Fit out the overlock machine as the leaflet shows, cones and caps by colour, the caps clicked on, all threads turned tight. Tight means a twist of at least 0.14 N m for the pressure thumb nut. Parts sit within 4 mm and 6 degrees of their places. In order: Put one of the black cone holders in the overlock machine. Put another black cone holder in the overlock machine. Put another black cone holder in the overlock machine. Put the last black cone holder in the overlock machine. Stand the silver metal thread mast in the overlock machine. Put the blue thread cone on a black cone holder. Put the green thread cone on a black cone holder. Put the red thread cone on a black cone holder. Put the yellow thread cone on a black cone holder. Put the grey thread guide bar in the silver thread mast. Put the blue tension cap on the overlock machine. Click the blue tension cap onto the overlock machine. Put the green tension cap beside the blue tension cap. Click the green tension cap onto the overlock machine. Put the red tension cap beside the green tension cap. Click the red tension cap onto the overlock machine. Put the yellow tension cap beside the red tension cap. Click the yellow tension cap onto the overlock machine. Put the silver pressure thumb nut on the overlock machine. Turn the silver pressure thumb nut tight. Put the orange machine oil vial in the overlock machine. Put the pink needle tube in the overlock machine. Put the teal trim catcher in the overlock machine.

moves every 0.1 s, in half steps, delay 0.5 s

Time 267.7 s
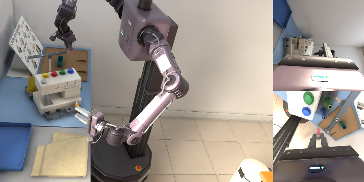C537 R437736626518594529414500551015e442633669 L476726482414501552500400501032e579673491

hold
hold
hold
hold
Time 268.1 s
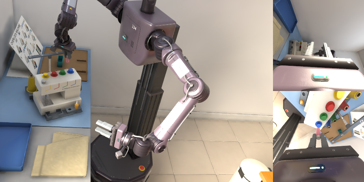C537 R439735608514594532408500540015e438633653 L495726470409500541500400500032e594673492

hold
hold
hold
hold
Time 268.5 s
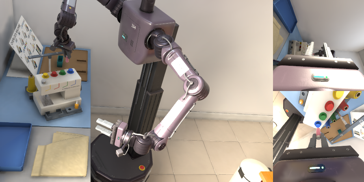C537 R438736610514594531408500540015e438633653 L494725472409501541500400501032e595673493

R501500502
R503506495500494500500
R507512487500488500500
R511522478500478500500
